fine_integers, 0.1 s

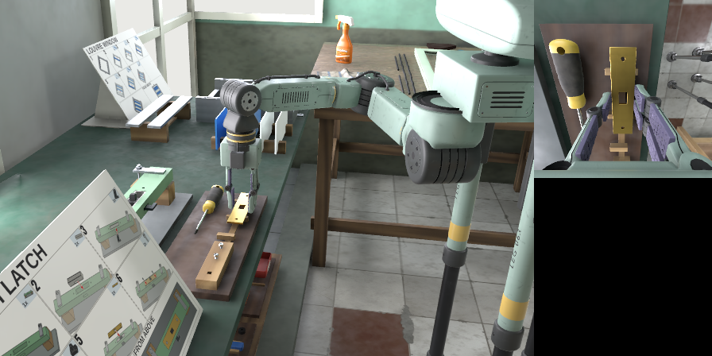R 602 -194 848, 0 0 -100, -98 21 0, 35. Base. Camera 599 956 1419, -4 -91 -41, -100 4 1
60189,-19376,84817,-19718,24453,17,3550,0,0,0

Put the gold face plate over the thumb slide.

60687,-19270,87117,-19730,24439,21,2506,-3,-12,0
